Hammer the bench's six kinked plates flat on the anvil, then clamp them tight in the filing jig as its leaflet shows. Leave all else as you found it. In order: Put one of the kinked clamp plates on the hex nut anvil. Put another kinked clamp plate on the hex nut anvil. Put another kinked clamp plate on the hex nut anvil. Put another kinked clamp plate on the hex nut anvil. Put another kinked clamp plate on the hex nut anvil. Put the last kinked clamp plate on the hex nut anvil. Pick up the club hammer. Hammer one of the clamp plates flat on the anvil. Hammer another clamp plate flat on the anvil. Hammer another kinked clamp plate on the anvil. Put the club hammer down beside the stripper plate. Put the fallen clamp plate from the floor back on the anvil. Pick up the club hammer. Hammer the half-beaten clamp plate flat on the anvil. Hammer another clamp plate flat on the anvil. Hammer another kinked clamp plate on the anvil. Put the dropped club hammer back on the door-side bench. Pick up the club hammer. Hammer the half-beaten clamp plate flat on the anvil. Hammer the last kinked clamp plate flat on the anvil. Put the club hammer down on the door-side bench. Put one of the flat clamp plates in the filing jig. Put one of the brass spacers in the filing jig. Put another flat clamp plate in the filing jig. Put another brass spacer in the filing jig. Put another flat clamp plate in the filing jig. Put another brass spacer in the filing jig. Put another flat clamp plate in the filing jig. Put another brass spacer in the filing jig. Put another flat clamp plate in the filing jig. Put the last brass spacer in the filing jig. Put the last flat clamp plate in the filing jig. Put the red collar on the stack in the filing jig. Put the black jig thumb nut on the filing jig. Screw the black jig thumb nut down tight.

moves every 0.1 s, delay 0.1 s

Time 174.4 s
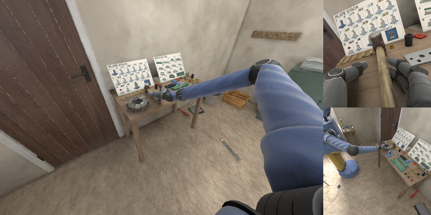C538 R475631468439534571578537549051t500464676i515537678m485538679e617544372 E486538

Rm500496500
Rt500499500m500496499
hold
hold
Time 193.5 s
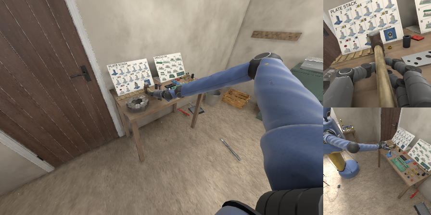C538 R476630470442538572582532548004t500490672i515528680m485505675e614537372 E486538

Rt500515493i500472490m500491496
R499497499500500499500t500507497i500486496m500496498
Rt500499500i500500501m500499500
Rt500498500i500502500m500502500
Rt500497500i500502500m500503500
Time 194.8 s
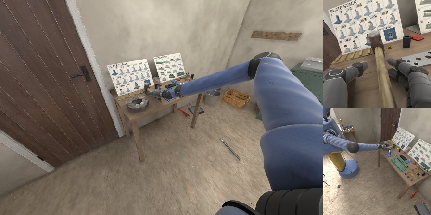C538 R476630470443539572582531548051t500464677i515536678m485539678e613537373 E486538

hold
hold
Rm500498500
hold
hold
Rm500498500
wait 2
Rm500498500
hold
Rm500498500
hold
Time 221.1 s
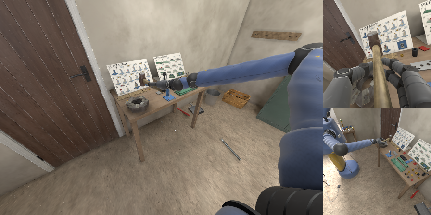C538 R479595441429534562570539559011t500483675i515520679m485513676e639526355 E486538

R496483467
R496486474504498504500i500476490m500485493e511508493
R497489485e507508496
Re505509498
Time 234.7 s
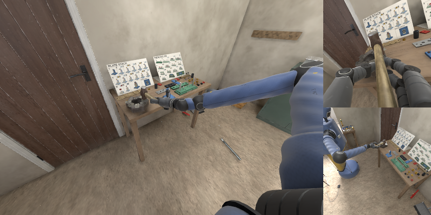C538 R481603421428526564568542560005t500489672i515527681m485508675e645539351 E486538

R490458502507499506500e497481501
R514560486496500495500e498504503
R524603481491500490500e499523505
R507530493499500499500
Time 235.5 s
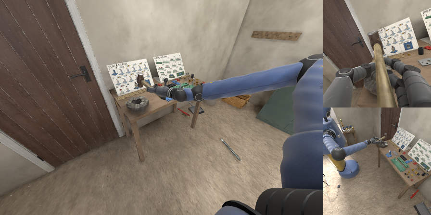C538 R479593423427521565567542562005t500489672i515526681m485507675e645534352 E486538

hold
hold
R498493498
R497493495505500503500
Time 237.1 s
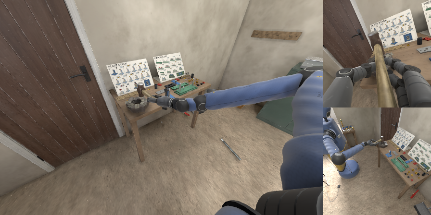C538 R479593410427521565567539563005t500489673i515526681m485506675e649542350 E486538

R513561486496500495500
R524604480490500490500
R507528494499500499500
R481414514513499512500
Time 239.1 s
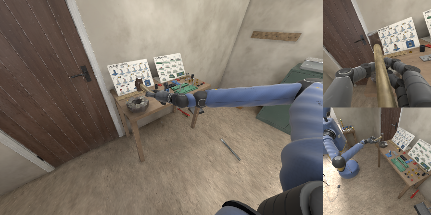C538 R479593411427521565567540562005t500488673i515526681m485507675e652555347 E486538

hold
Re491454506
Re492454506
Re492454505
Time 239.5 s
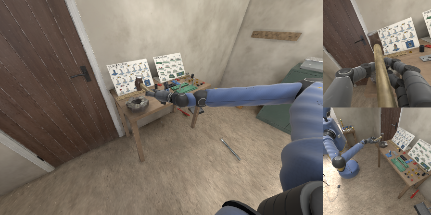C538 R479593410427521565567540562005t500488673i515526681m485507675e652555347 E486538

Re492455505
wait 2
R500494498502500503500
R503505496499500501500
R515561485493500494500e507509493
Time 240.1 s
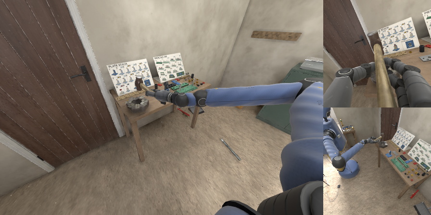C538 R479593410427522565568541562005t500488673i515526681m485507675e652554347 E486538

R523604477489500489500e506520493
R506531492499500499500e504511496
R481415515513500513500e499491501
R478405516512499511500e497484504
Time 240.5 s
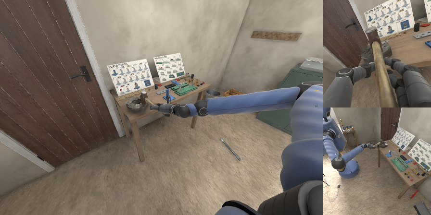C538 R483612407429532563570541558005t500489672i515526681m485508675e652554347 E486538

R490460502507499505500e502499498
R513559485496500495500e507521493
R524604479490500490500e508533491
R507527494499500499500e505515495
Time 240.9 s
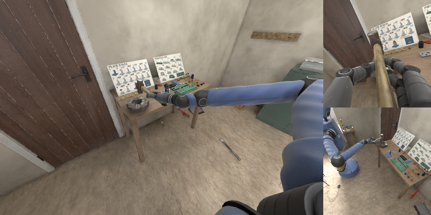C538 R485617406430536562571540557005t500489673i515526681m485507675e653557346 E486538

R481414515512500512500e499489501
R477405516512500512500e496483504
R489458502507499506500
R512558485496500495500e507523493
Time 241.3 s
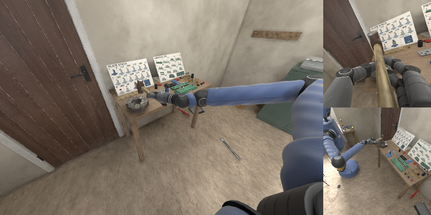C538 R479593410427524564568541561005t500489673i515526681m485506675e652551347 E486538

R524602479491500490500e507532492
R507528493499500499500e505515495
R480412515513500513500e498490501
R477403516512500512500e497483504
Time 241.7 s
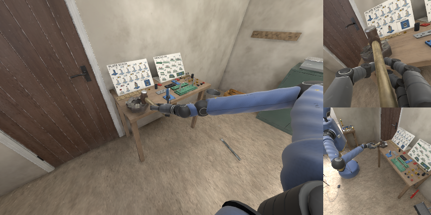C538 R483612406429532563570541558005t500489673i515527681m485507675e652554346 E486538

R486446505e500496500
Re504509497
Re503510497
Re503507498
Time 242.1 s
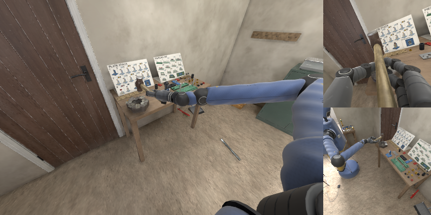C538 R479593410427524564568542561005t500489673i515526681m485506675e652551347 E486538

Re503510498
Re503509498
Re503511497
Re503510497
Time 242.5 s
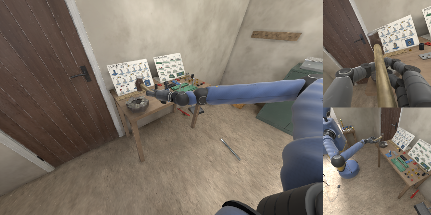C538 R479593410427524564568542561005t500489673i515526681m485506675e652551347 E486538

R499495499e504511497
R499491502501498503500e503503497
R502501502496498502500e503502496
R514558490490499495500
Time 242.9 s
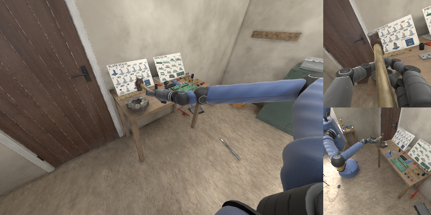C538 R479594411426526563567543561005t500489673i515526681m485506675e652551347 E486538

R523606478488499490500
R507527492499500499500
R482415514513500512500e498483501
R478406515512500511500e493475506
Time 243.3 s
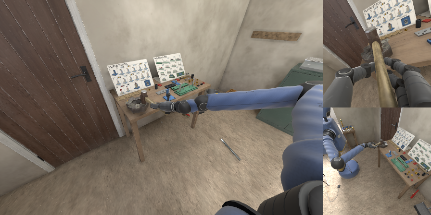C538 R482604410427533560568546557005t500490672i515527681m485507675e653553346 E486538

R489458502507499506500e499495500
R512556486496500496500e507520495
R525605479491500490500
R507528493500500499500e504514497
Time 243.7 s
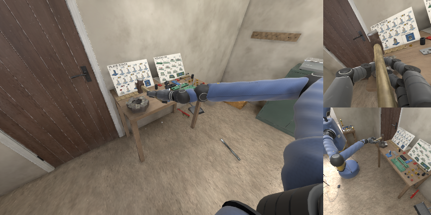C538 R483609409428536559569545556005t500489672i515526681m485506675e654554346 E486538

R481413514513500512500e498490501
R477404515512500511500e496483503
R490459502507499506500t500514493i500466487m500490495e501499498
R513559485496499495500i500468488m500493496e507522495
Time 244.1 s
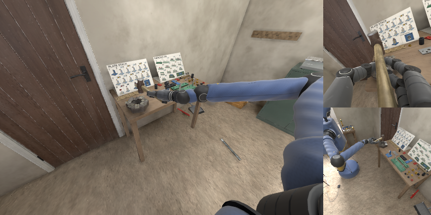C538 R480593412426528561567545559004t500489672i515527681m485505674e653548347 E486538

R524601479490500490500
R507528493499500499500t500516492i500469488
R481413515513500512500
R478404515512500511500t500515492i500467487
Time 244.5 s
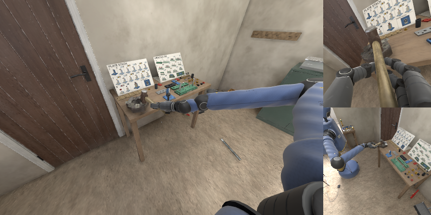C538 R483610408428536559569545557004t500490672i515528681m485506675e653552346 E486538

R487447504m500490495
R498490498504500504500t500515492i500468488m500493496
hold
hold
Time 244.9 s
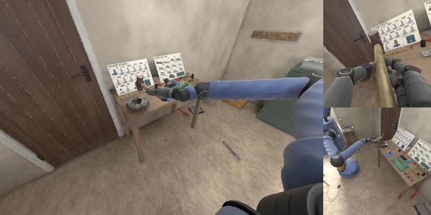C538 R480591412426528561566546559004t500490673i515527681m485505674e653550346 E486538

hold
hold
hold
R498494498
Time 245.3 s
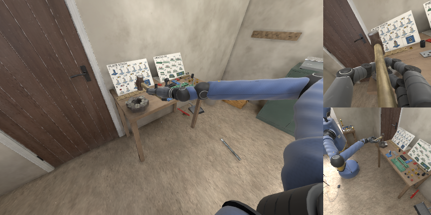C538 R480591412426527561566546559004t500490673i515527681m485505674e653550346 E486538

R497494498
hold
hold
hold
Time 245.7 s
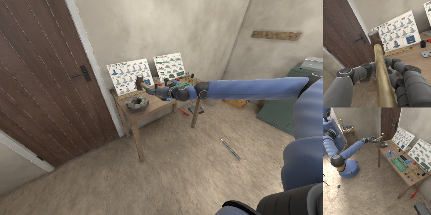C538 R479590412426527561566546559004t500490673i515527681m485505674e652550347 E486538

R498497514504500502500
R498499532504501501500
R497502550503503499500e483494515
R497503557502504498500e479489518
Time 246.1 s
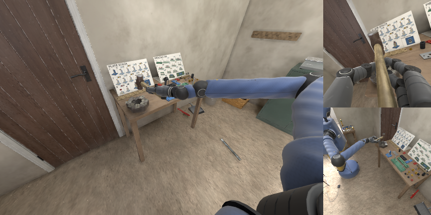C538 R479592421427529562568545559004t500490673i515527681m485505674e649548350 E486538

R497501561502505497500e476494520
R498503560502505497500e475501520
R498502560503505497500e473501521
R498506557503505497500e471505522
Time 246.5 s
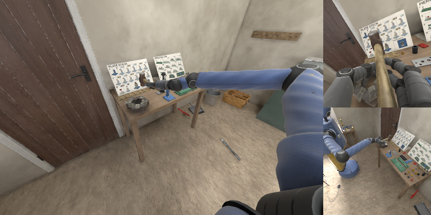C538 R478595447433536565574541553004t500490673i515527681m485505674e638543359 E486538

R498520549503504499500e475514519
R499535537503503500500e481524515
R500547520e488531510
R500548506e494534506
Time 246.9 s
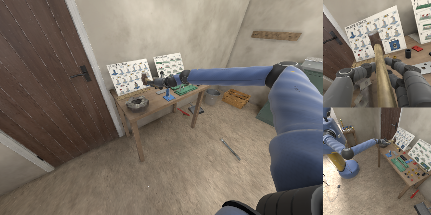C538 R478608466438541567579537549004t500490673i515527681m485506674e629547365 E486538

R500544498
R501533498e498529501
R500523498
R499516497e499520500
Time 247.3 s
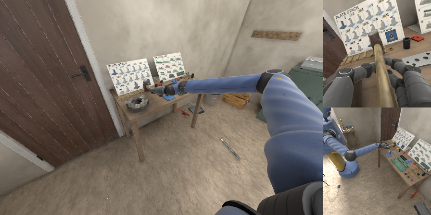C538 R478626467439541568579537549004t500490673i515527681m485505674e627556366 E486538

R499506498e499515500
Re501511499
Re501510499
Re501508499
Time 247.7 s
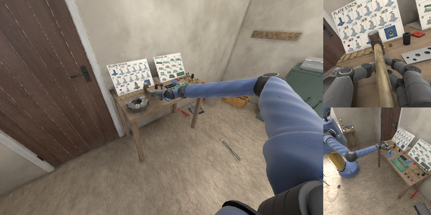C538 R478629467438539568579537549004t500490673i515527681m485505674e627558366 E486538

Re501507499
Re499507500
Re501507499
Re499507500
